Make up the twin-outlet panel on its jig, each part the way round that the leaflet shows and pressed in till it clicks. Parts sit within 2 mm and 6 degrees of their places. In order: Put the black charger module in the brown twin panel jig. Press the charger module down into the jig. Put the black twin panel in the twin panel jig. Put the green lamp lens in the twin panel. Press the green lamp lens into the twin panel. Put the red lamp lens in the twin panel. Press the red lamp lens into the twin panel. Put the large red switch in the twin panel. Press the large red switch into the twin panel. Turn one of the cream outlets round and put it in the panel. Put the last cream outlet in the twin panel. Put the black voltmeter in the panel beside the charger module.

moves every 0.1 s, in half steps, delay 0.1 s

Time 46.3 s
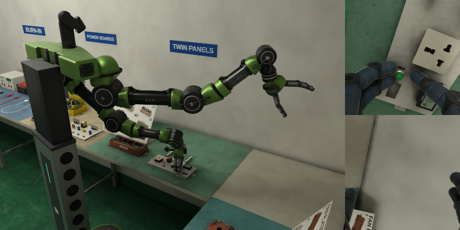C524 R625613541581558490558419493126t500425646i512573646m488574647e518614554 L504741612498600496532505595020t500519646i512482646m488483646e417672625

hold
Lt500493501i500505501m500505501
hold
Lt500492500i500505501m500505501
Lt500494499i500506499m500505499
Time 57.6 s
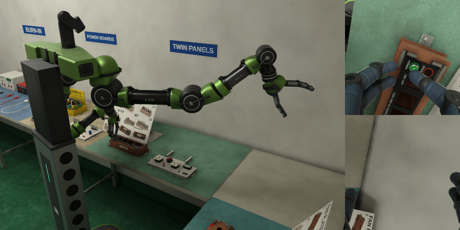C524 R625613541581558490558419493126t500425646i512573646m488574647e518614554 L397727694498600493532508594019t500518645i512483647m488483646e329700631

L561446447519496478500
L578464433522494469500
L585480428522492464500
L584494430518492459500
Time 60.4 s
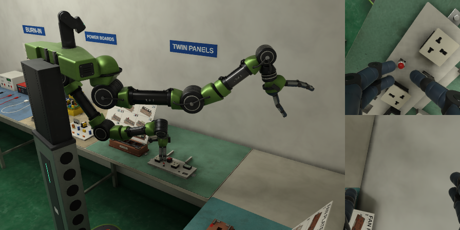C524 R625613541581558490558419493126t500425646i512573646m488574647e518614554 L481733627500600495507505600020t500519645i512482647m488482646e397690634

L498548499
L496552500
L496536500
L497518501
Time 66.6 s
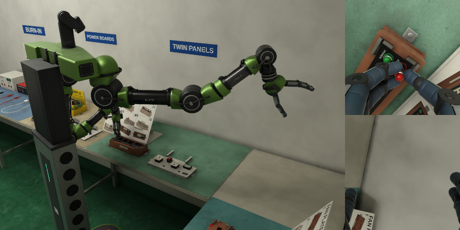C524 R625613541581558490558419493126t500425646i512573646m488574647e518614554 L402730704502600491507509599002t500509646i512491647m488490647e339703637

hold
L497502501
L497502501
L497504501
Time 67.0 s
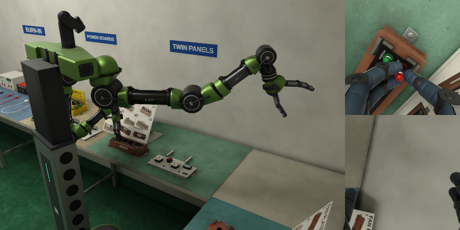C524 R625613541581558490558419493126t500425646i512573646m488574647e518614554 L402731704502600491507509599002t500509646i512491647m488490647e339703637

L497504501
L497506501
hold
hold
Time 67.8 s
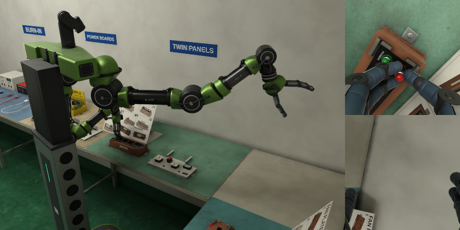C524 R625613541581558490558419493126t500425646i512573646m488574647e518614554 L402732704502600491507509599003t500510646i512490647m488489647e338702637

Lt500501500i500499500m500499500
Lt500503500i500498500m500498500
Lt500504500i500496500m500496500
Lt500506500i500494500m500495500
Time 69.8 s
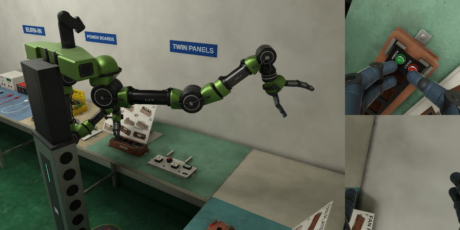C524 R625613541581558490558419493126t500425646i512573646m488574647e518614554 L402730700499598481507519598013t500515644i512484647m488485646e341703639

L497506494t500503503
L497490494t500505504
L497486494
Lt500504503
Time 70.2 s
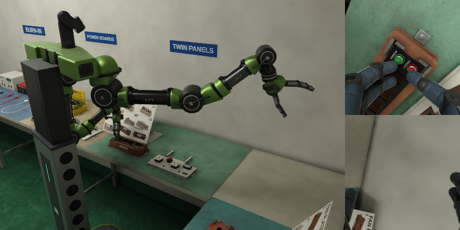C524 R625613541581558490558419493126t500425646i512573646m488574647e518614554 L402730700499598480506520598015t500516646i512484647m488485646e342703640

Lt500501500
Lt500499499
Lt500498498
hold
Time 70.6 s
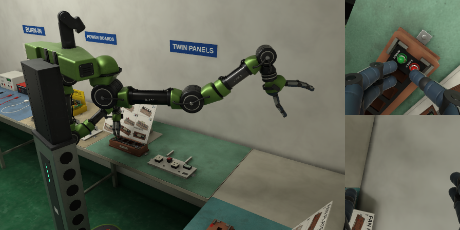C524 R625613541581558490558419493126t500425646i512573646m488574647e518614554 L401729700499598480507520598016t500517646i512484647m488485646e342703640

L501492498t500505500i500495500m500494501
L506466494504502497500t500513500i500487500m500487501
L518444485509504491500m500487500
L544442465520506484500
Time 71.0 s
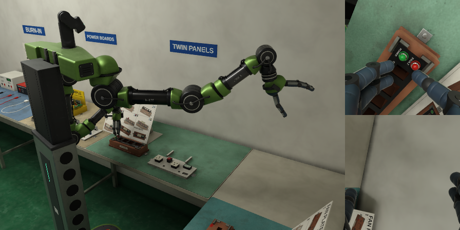C524 R625613541581558490558419493126t500425646i512573646m488574647e518614554 L403724699500598482508518598035t500527646i512475647m488475647e342703640

L567454448529508477500
L578472440531508472500
L579484438532510467500
L578494440531510464500
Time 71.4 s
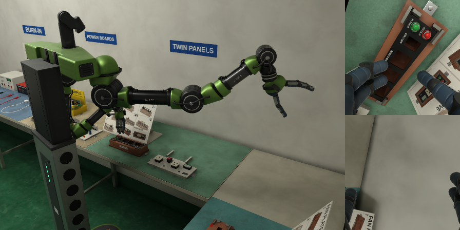C524 R625613541581558490558419493126t500425646i512573646m488574647e518614554 L415718690514599499514499599041t500530646i512471647m488471646e335702640

L580498441529512463500
L584500438526514462500
L591502433522516464500
L600502429514518469500
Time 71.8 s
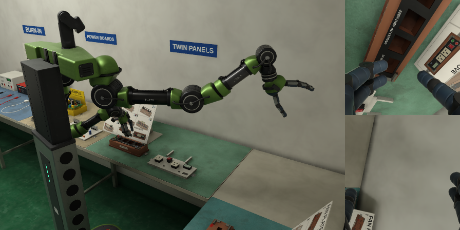C524 R625613541581558490558419493126t500425646i512573646m488574647e518614554 L430718679535593512519480596042t500530646i512471647m488471646e327701644

L606502426507520479500
L612500424500522487500
L612500424497524494500
L612498424495524504500
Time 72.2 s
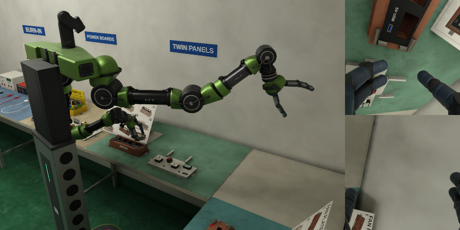C524 R625613541581558490558419493126t500425646i512573646m488574647e518614554 L450718666545589510528475593042t500530646i512471647m488471646e338703648

L611498426494524515500
L610496428493522526500
L606498430493520535500
L603500433494518540500
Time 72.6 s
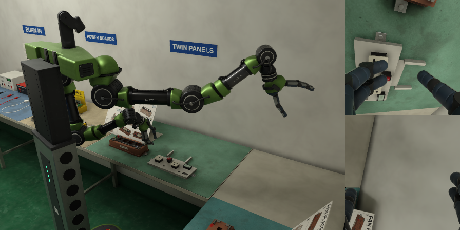C524 R625613541581558490558419493126t500425646i512573646m488574647e518614554 L466718654537593503541481589042t500530646i512471647m488471646e355704646

L599508435495516543500
L595522438495514543500
L585538444496512541500
L561554458498510533500
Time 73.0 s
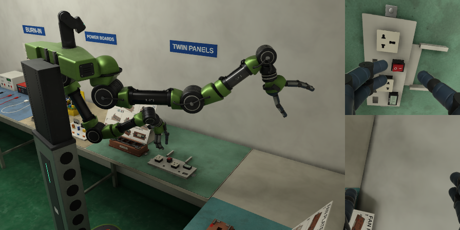C524 R625613541581558490558419493126t500425646i512573646m488574647e518614554 L483721643512599498552495585042t500530646i512471647m488471646e383698642

L537560474499508522500
L515552490
L501538498498502504500
L497520501
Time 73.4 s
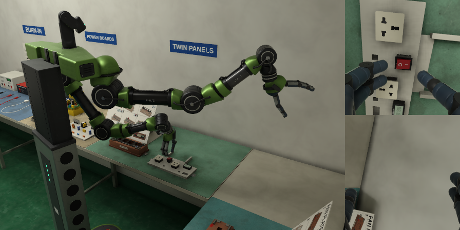C524 R625613541581558490558419493126t500425646i512573646m488574647e518614554 L489731638498600498556503583042t500530646i512471647m488471646e396691639

hold
hold
hold
hold
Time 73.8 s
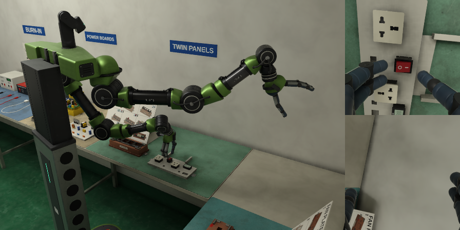C524 R625613541581558490558419493126t500425646i512573646m488574647e518614554 L489733638498600497556504583042t500530646i512471647m488471646e396691639

L496520500
L496540500
L496544500
L497532501
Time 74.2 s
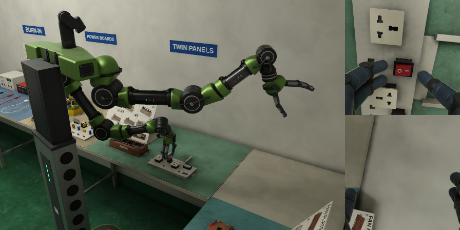C524 R625613541581558490558419493126t500425646i512573646m488574647e518614554 L489738638498600497556504583042t500530646i512471647m488471646e395692639

L497516501
hold
hold
hold
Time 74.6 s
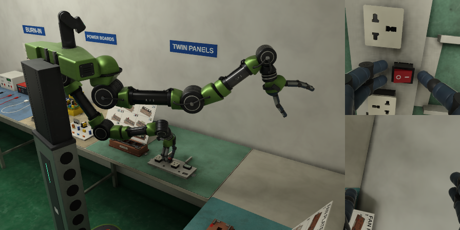C524 R625613541581558490558419493126t500425646i512573646m488574647e518614554 L489740638498600497556504583042t500530646i512471647m488471646e395692639

Lt500496500i500505500m500504500
Lt500488500i500513500m500512500
L498500499t500488500
Lt500498499i500502499m500501500
Lt500496498i500504498m500502499
Lt500490496i500507497m500506498
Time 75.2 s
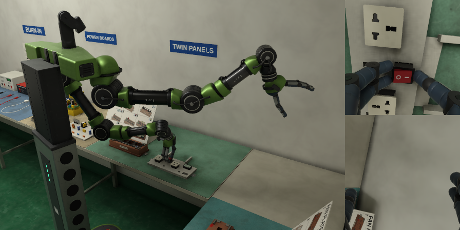C524 R625613541581558490558419493126t500425646i512573646m488574647e518614554 L489740638498600497556504583029t500524646i512478647m488477647e395692639

L497496501t500487496i500510497m500509497
L497484501
L497466501501500498500t500488496i500511497m500510497
L495438502502500496500
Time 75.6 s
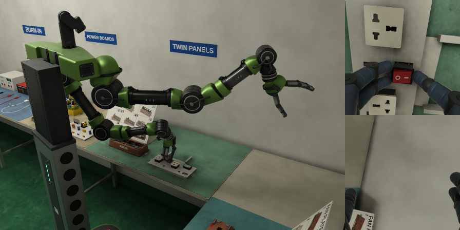C524 R625613541581558490558419493126t500425646i512573646m488574647e518614554 L489738638498600497556503583026t500521645i512479647m488478646e395692639

L488414505501500489500
L464404519503500479500
L439410537502500467500
L414434553503498461500
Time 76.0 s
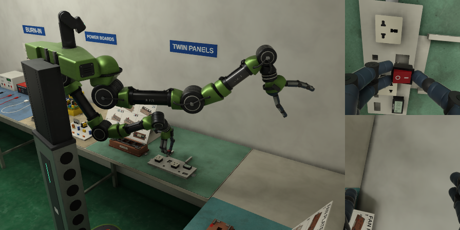C524 R626613541581558490558419493126t500425646i512573646m488574647e518614554 L485724641509600498556496583026t500521645i512479647m488478646e388695641

L400458562506498455500
L392480564509498455500
L388492569510498456500
L385498569513498464500
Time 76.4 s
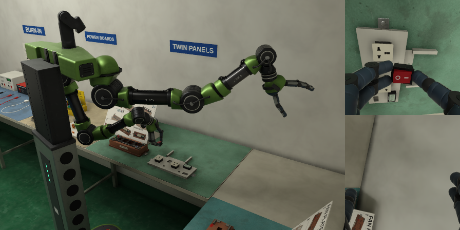C524 R625613541581558490558419493126t500425646i512573646m488574647e518614554 L471718651532595501553482583026t500521645i512479647m488478646e369702645

L383500573514498471500
L383500573515498485500
L382498575514498496500
L385498574510496510500
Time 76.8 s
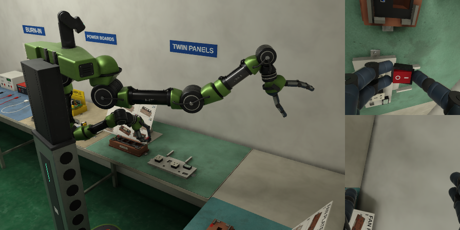C524 R625613541581558490558419493126t500425646i512573646m488574647e518614554 L450718665546588509548467581026t500521645i512479647m488478646e334702647

L386498575507496520500
L389498574503498531500
L393498571497498539500
L398498570492498544500
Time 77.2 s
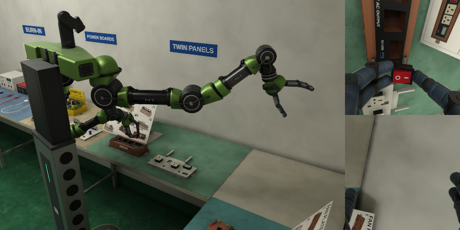C524 R625613541581558490558419493126t500425646i512573646m488574647e518614554 L431718679532594512551473581026t500521645i512479647m488478646e325700642

L401502569487500545500
L400508571482500542500
L401516569479500539500
L417528557482500529500
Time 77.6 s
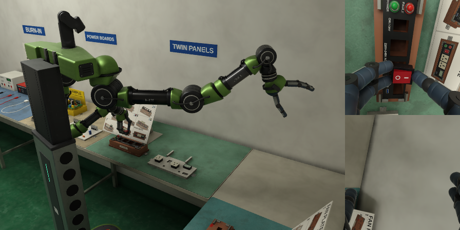C524 R625613541581558490558419493126t500425646i512573646m488574647e518614554 L416719689510599504555491583026t500521645i512479647m488478646e329701638

L439540542487500520500
L465542522493500512500
L484536509
L494524503
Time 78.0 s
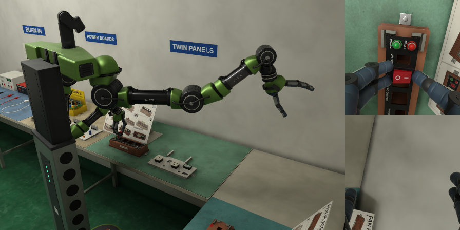C524 R625613541581558490558419493126t500425646i512573646m488574647e518614554 L406725696498600497556504583026t500521645i512479647m488478646e334702635

hold
hold
hold
hold
L497500501498500499500
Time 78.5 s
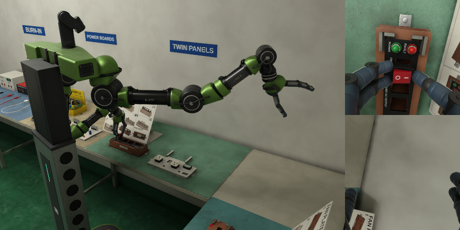C524 R625613541581558490558419493126t500425646i512573646m488574647e518614554 L406728696497600497556504583026t500521645i512479647m488478646e333701634

L497504501497498501500
L497508501
L497512501497498501500
L497514501
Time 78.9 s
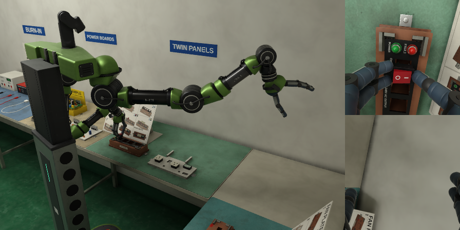C524 R625613541581558490558419493126t500425646i512573646m488574647e518614554 L406729697497600496555505583026t500521645i512479647m488478646e334702635

L496514500
L496514498
L496514498
L498514499
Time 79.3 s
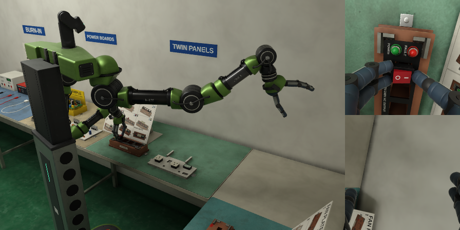C524 R625613541581558490558419493126t500425646i512573646m488574647e518614554 L406731696497600495555506584026t500521645i512479647m488478646e333701634

L497514501
L497512501
hold
hold
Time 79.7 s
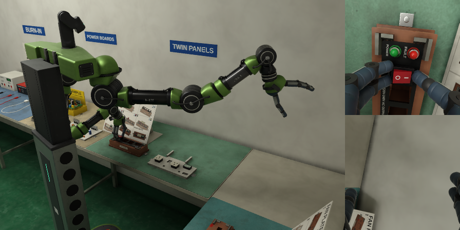C524 R625613541581558490558419493126t500425646i512573646m488574647e518614554 L406733696497600495555506584026t500521645i512479647m488478646e333701634

hold
Lt500492498i500508498m500508498
Lt500497499i500503499m500503499
Lt500501500i500499500m500499500
Lt500502500i500498500m500498500
Lt500503500i500497500m500497500
hold
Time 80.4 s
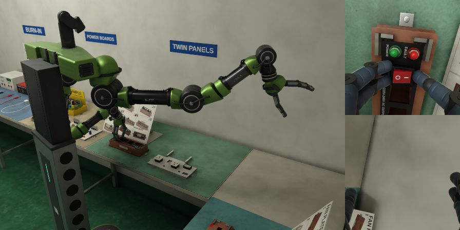C524 R625613541581558490558419493126t500425646i512573646m488574647e518614554 L406733696497600495555506584030t500523645i512477647m488476646e332701633

hold
Lt500501500i500499500
L497496501t500501500
L497480501
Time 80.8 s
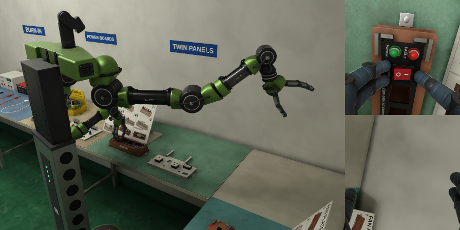C524 R625613541581558490558419493126t500425646i512573646m488574647e518614554 L406733696497600495555506584034t500526645i512475647m488475646e333701633

L496464495t500501500
L485464478497500501500
L474478461496500503500
L474500463495500504500
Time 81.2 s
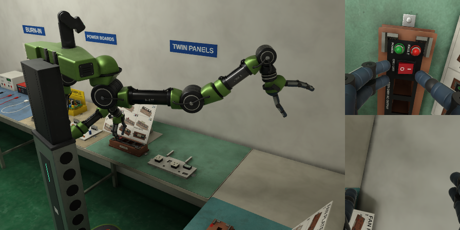C524 R625613541581558490558419493126t500425646i512573646m488574647e518614554 L405729695497600495555506583035t500526645i512475647m488474646e333701634

L483518477
L493524492
L498526499
L499522502
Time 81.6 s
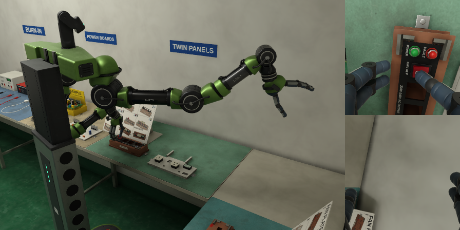C524 R625613541581558490558419493126t500425646i512573646m488574647e518614554 L402731691495600493555509583035t500527645i512475647m488474646e329700632

L498518499t500501501
L496518498
L495514497t500504502
L496502498t500504502
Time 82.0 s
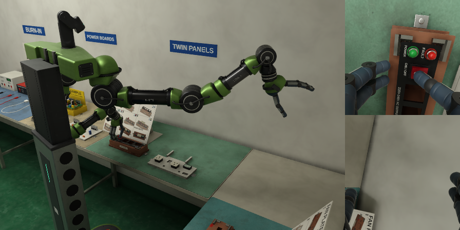C524 R625613541581558490558419493126t500425646i512573646m488574647e518614554 L403732691496600494554507584033t500524644i512475647m488474646e328700631

L496490498t500505502
L496488498t500505502
Lt500504502
Lt500499500
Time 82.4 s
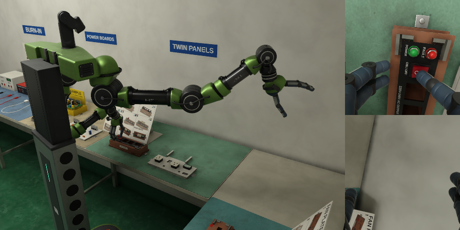C524 R625613541581558490558419493126t500425646i512573646m488574647e518614554 L403731691495600493555508583038t500529646i512475647m488474646e329700632

hold
hold
hold
L502472496506492494500t500507499i500492499m500492500
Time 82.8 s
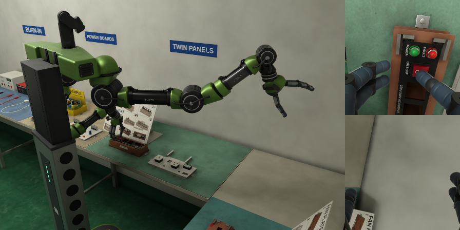C524 R625613541581558490558419493126t500425646i512573646m488574647e518614554 L403730691495600493555509583036t500528646i512475647m488474646e329700632

L509446491512484486500t500509500i500490500m500491500
L527436476522470471500m500492500
L544444460528460456500
L557462449528452445500t500501500
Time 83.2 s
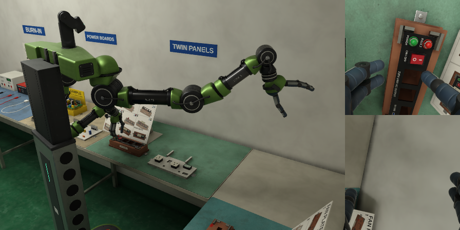C524 R625613541581558490558419493126t500425646i512573646m488574647e518614554 L407722688509600504541493591053t500536646i512466647m488466647e322699633

L565474447520448438500
L573486446505442441500
L580494446488438446500
L582498445475436450500
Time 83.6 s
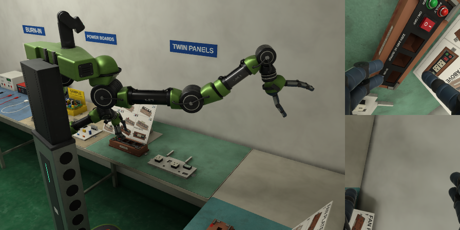C524 R625613541581558490558419493126t500425646i512573646m488574647e518614554 L418718679535592517510478597054t500536646i512465647m488466646e314696641

L580500445465438451500
L573500449461440451500
L568500450457444449500
L567500452453446449500
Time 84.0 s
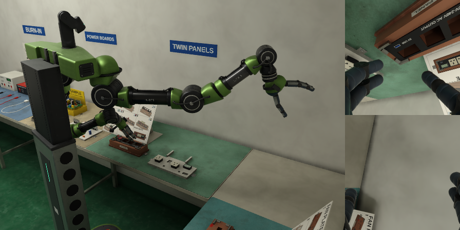C524 R625613541581558490558419493126t500425646i512573646m488574647e518614554 L434718669557581516467505594054t500536646i512465647m488466646e326701649

L564502453448448453500
L566500454442450460500
L568500455439452467500
L571500454434452471500
